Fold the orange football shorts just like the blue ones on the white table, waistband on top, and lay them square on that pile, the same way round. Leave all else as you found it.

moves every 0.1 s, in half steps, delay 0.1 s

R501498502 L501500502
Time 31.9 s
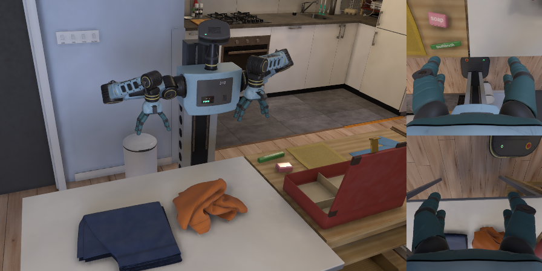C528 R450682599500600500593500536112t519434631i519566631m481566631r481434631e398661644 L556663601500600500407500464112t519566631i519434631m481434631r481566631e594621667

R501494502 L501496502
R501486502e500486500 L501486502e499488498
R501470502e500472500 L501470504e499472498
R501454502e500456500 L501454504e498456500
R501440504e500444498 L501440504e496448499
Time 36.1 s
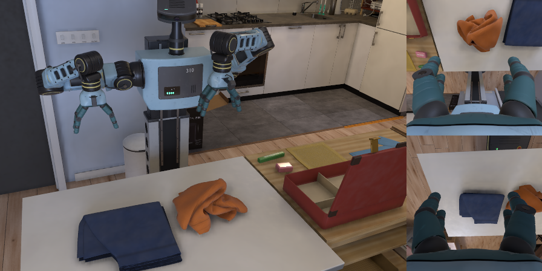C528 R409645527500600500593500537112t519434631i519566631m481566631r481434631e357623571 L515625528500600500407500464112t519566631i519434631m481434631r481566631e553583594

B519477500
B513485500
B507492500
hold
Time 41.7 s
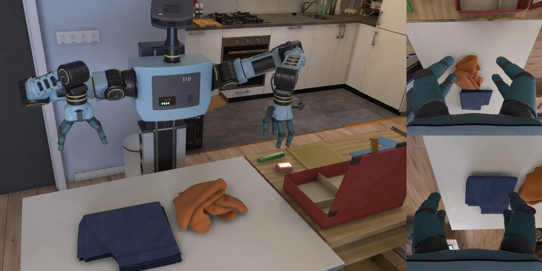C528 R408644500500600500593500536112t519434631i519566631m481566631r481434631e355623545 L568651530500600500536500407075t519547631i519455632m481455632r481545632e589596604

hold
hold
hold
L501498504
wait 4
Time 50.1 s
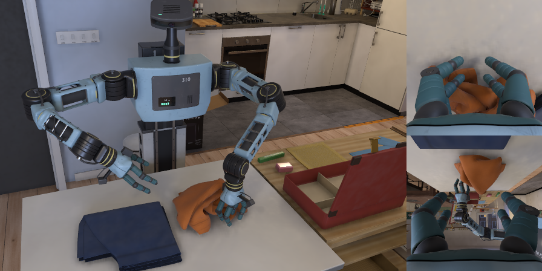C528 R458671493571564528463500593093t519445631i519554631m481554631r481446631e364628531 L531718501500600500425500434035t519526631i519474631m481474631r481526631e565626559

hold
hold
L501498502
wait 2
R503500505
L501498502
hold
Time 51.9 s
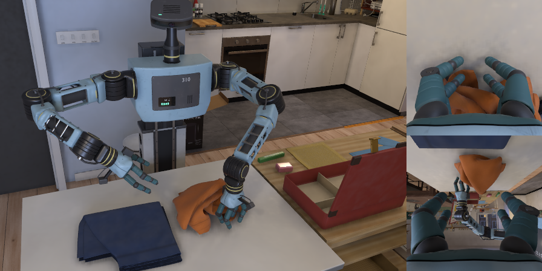C528 R459671493571564528463500593093t519445631i519554631m481554631r481446631e364628531 L532721501500600500425500434035t519526631i519474631m481474631r481526631e565627559

L501514502
L501516502
hold
L501514502
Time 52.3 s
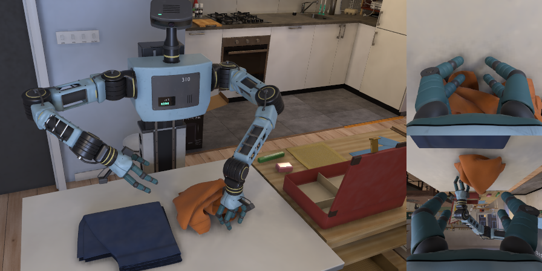C528 R459670493571564528463500593093t519445631i519554631m481554631r481446631e364628531 L532722501501600500425501434035t519526631i519474631m481474630r481526631e564628559

hold
Lm500499502
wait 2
L501510502500500498500m500500502
L501508502503500495500m500498502
L500506502506500491500t500496499i500507499m500504500r500493499
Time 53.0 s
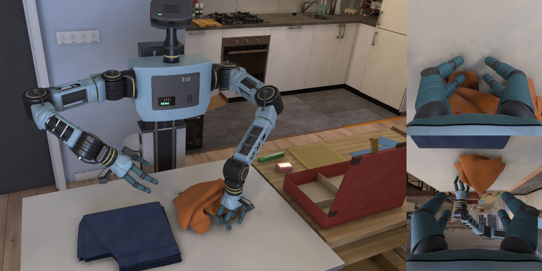C528 R459671493571564528463500593093t519445631i519554631m481554631r481446631e364628530 L532722501501600501425501434035t519526631i519474631m481475630r481526631e564629559

L500506502507500489500t500491498i500514496m500512497r500486496
L501506502506500491500t500484495i500524491m500523492r500476491
Lt500479492i500530486m500531486r500469486
L503504505t500485495i500521491m500522491r500478491
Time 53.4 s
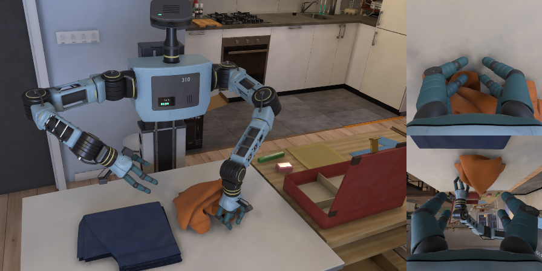C528 R459671493571564528463500593093t519445631i519554631m481554631r481446631e364628530 L531722501506600505425507434016t519518629i519486628m481483628r481515628e561629557

L503498505t500511505i500484507m500485506r500517507
Li500480508m500483506r500520507
Lm500481506r500523506
L501500502t500509502m500484504r500514503
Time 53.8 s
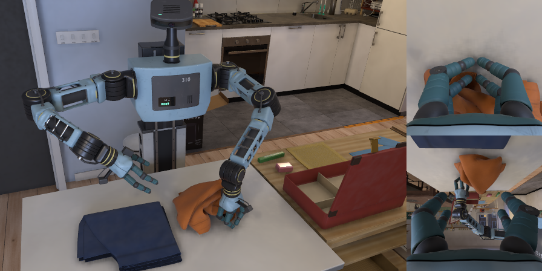C528 R459671493571564528463500593093t519445631i519554631m481554631r481446631e364628531 L532722501507600506425509434011t519515629i519488628m481485629r481514629e560629557

Lt500506502m500489503r500511503
L500504500t500505501m500494501r500509502
Lt500504501m500498500r500508502
Lt500504501m500501500
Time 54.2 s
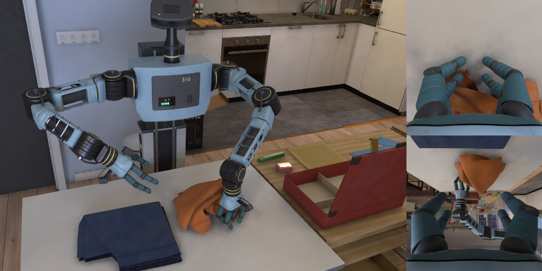C528 R459671493571564528463500593093t519445631i519554631m481554631r481446631e364628530 L532722501506600506425509434027t519522631i519478631m481470633r481523631e561629557

Lm500503499
Lm500504499
Lt500502501i500501501r500505502
L501506502t500496499i500506498m500510497r500495499
L503506505t500488496i500518494m500521493r500482494
L504506507t500479491i500530485m500533485r500469485
L506506508t500477490i500532483m500533483r500466482
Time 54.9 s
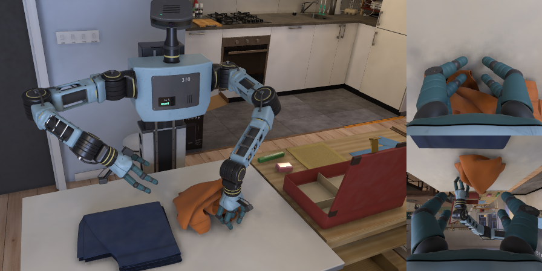C528 R459671493571564528463500593093t519445631i519554631m481554631r481446631e364628531 L532722501506600505425508434019t519519630i519484630m481480630r481519630e561629557

L506500508i500523487m500524487r500476486
L504500507t500509505i500487507m500489506r500512506
L504500507t500507504i500490506m500494504r500506504
L505502505t500502502i500498503m500501501r500499501
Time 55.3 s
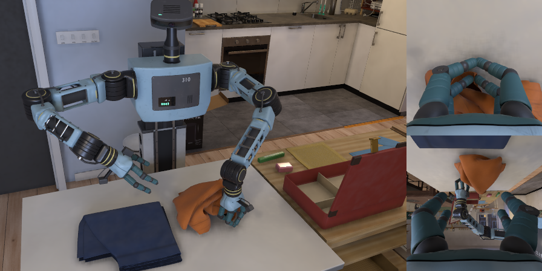C528 R459671493571564528463500593093t519445631i519554631m481554631r481446631e364628531 L533723502507600506425509435000t519509627i519497625m481491627r481508627e561629557

L507504506t500502501i500498502m500499501r500501501
L507504506t500496499i500507498m500507498r500493498
L506504508t500489496i500516492m500516493r500484492
Lt500484493i500523487m500522488r500477487
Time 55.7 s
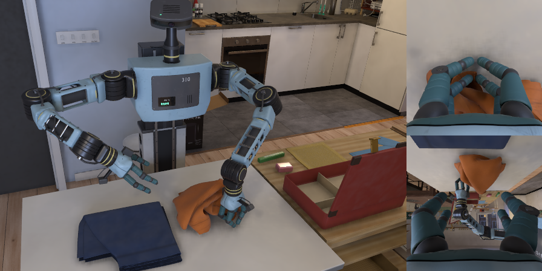C528 R459671493571564528463500593093t519445631i519554631m481554631r481446631e364628531 L533722503507600505425509435004t519512629i519492629m481490629r481510629e562628557

L503504505i500518490m500520490r500479489
Lt500491496i500513493m500517492r500482491
L503504505t500492497i500511494m500515493r500484492
Lt500490496i500515492m500518491r500481490
Li500515491
Lr500480490
Lt500488495i500517490m500520490r500479489
